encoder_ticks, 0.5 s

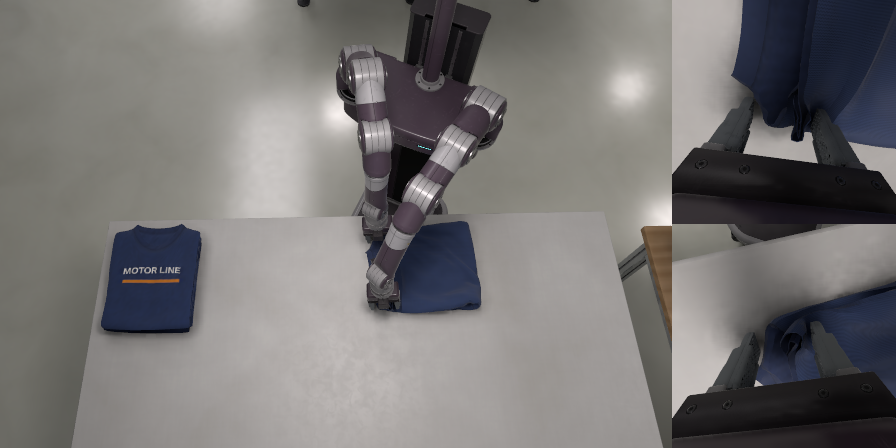R joints -33 53 44 74 42 10 -34, 347 30 18, -5 11 -99, -43 89 12, 60. L joints -10 86 0 61 -15 34 48, 552 136 19, 1 14 -99, -43 89 12, 67. Torso joints 840. Base. Camera 1096 236 1732, -39 -19 -90, -43 90 -1
1671,2655,2550,2890,2528,2165,1657,60,1935,3027,2045,2748,1881,2437,2591,67,840,0,0,2048

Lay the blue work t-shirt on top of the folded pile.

1673,2646,2577,2862,2557,2185,1628,52,1939,3022,2050,2755,1865,2435,2603,58,840,0,0,2048
